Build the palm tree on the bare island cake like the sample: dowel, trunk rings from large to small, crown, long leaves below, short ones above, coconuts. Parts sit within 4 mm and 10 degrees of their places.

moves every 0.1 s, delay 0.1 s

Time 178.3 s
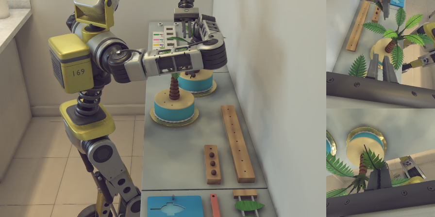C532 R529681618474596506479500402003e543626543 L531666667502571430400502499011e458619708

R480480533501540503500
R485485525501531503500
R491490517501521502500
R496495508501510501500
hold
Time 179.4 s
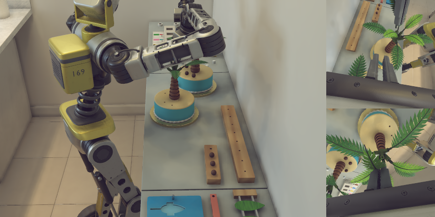C532 R521673631478595522430500429003e541620547 L531666667502571430400502499011e458619708

R496506499
R497505499
R498505499
R498505500
R498505501
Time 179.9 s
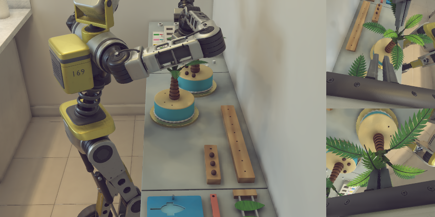C532 R519675631478595522430500429003e541621547 L531666667502571430400502499011e458619708

R498506502
R498507503
R498508503
R498508502
R498507502
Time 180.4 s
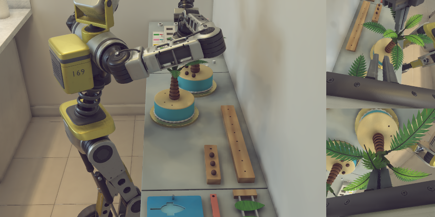C532 R518679632478595522430500429003e542622549 L531666667502571430400502499011e458619708

R499504501
hold
R500500500
hold
R500500500500500500505
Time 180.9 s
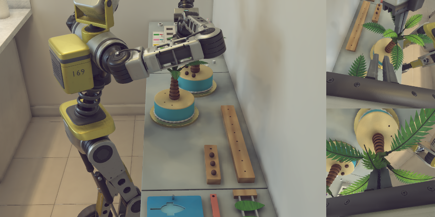C532 R517681632478595522430500429003e542623549 L531666666502571430400502499011e458619708

hold
R500498500
R502489498
R504478497
R506468495
